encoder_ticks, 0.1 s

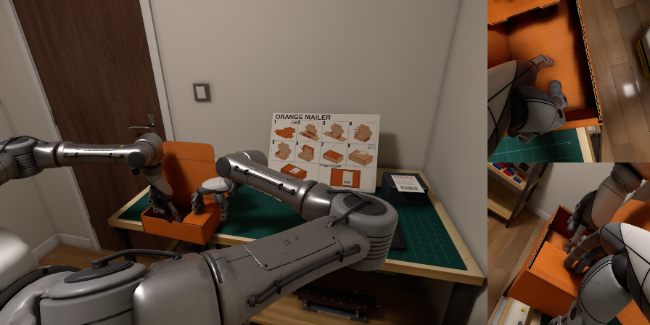R joints 63 59 -58 112 101 -49 -24, 604 -98 927, 3 17 -98, 14 97 18, 71, tips 11 7 134, 25 95 136, 6 95 135, -11 95 131. L joints 80 44 -75 101 88 -87 3, 604 132 904, -22 58 -78, -27 74 62, 0, tips 29 -91 94, 29 -157 101, 6 -43 69, -11 -41 63. Torso joints 663. Base. Camera -42 -444 1419, 86 30 -41, 29 -95 -7
2765,2717,1383,3322,3193,1491,1773,71,11,7,134,25,95,136,6,95,135,-11,95,131,2960,2544,1193,3198,3054,1060,2086,0,29,-91,94,29,-157,101,6,-43,69,-11,-41,63,663,0,0,2048

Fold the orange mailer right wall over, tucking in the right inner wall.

2766,2716,1383,3320,3194,1490,1772,71,11,7,134,25,95,136,6,95,135,-11,95,131,2967,2523,1169,3177,3053,1029,2093,0,29,-91,95,26,-144,115,6,-43,69,-11,-41,63,662,0,0,2048
